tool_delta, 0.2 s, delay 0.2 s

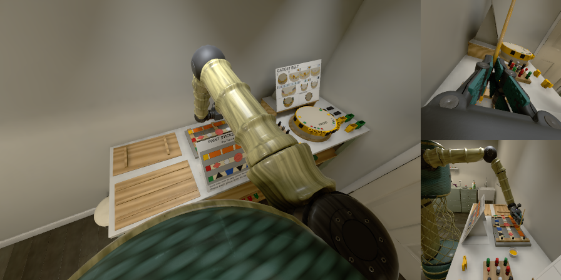R 152 672 833, 92 11 37, 37 0 -93, 7. Base. Head -27 50. Camera 825, 0 76 65, 100 0 0

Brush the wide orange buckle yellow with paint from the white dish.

R477475443500515500493 B500500500
